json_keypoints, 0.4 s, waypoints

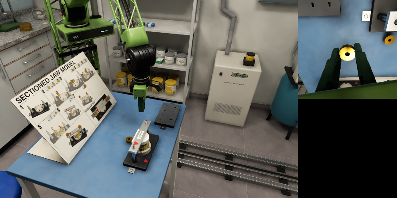R 975 -84 948, -1 0 -100, 75 -66 0, 27. Base. Camera 1589 -490 1513, -66 48 -57, 59 81 -1
{"arm": {"points": [975.6, -83.9, 1068.0, 957.2, -68.7, 948.2, 992.3, -99.2, 947.9]}, "base": [0.0, 0.0, 0.000]}

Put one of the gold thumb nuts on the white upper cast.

{"arm": {"points": [1026.4, -105.1, 1090.7, 1016.9, -101.8, 970.7, 1035.5, -109.8, 970.7]}, "base": [-0.3, -0.1, 0.000]}
